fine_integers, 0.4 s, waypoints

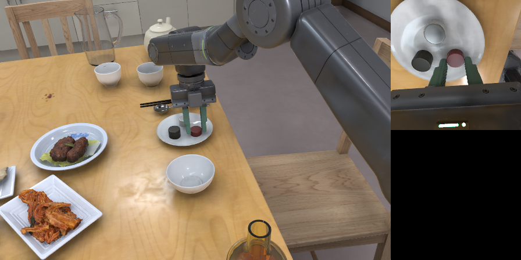R 237 -647 28, 2 17 -99, -99 16 0, 31. Camera 463 86 579, -24 -77 -59, -94 33 -5
23677,-64700,2797,-19522,22906,1690,3100

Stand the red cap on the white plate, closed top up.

23668,-64687,2799,-19666,22741,1772,4400
